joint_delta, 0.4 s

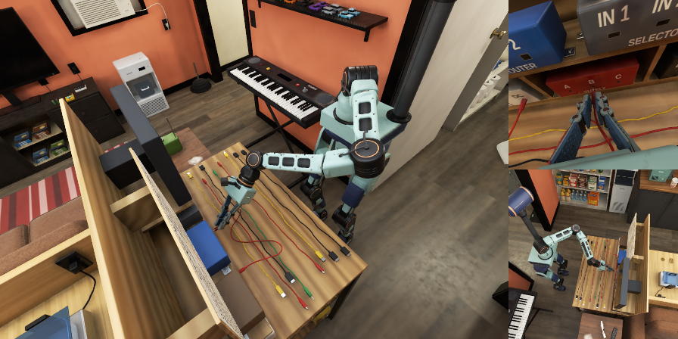R joints -48 95 -75 107 149 62 -82, 701 -18 75, 75 5 -66, 6 -100 0, 10. Torso joints 429. Base. Camera 800 487 889, -32 -58 -74, -80 59 -11

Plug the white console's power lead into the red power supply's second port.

R504501494481489483520490 T498 B500500500
